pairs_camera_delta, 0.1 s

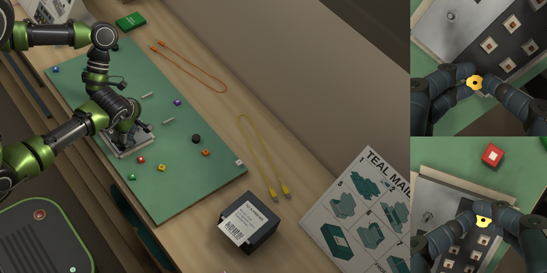R -222 10 1407, -10 59 80, -46 69 -56, 2, tips 0 -10 144, 12 3 145, -12 14 147. L -316 -89 1468, -11 59 80, -22 77 -60, 5, tips 0 11 144, 12 -12 146, -12 -11 146. Base. Camera 1215, 10 -59 -80

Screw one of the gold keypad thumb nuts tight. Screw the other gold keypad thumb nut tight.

R: position x=+0 y=+0 z=+0 rotation rx=+0.0 ry=-0.2 rz=-0.2 grip=+3 thumb thumb_x=+0 thumb_y=-3 thumb_z=+0 index index_x=+0 index_y=+2 index_z=+0 middle middle_x=+0 middle_y=+2 middle_z=+0 | L: position x=+1 y=+0 z=+0 rotation rx=+0.3 ry=-0.4 rz=-0.6 grip=+2 thumb thumb_x=+0 thumb_y=+2 thumb_z=+0 index index_x=+0 index_y=-2 index_z=+0 middle middle_x=+0 middle_y=-2 middle_z=+0 | base forward=+0 left=+0 turn_left=+0.0
